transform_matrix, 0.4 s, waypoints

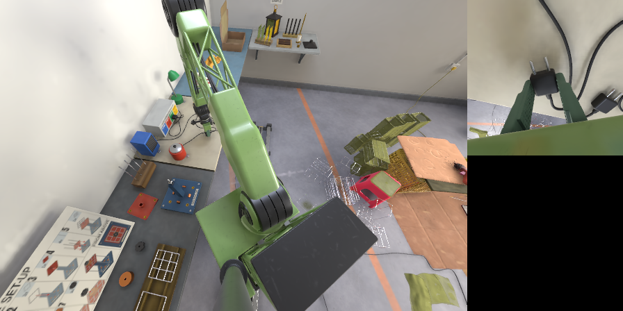R 723 -55 32, 0 0 -100, 99 -16 0, 36. Base. Camera -2 159 922, 45 -27 -85, -51 -86 0
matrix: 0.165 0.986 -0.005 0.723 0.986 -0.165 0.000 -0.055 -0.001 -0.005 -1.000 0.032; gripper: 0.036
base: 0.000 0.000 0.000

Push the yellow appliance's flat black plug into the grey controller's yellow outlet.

matrix: 0.360 0.933 -0.005 0.807 0.933 -0.360 0.001 -0.038 -0.001 -0.005 -1.000 0.068; gripper: 0.000
